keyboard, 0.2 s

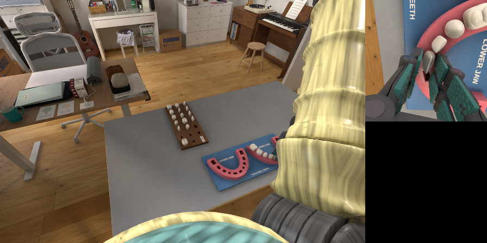R 496 748 501, -1 100 0, -12 0 99, 22. Base. Head -30 45. Camera 811, 0 71 71, 100 0 0

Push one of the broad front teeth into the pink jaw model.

> r19
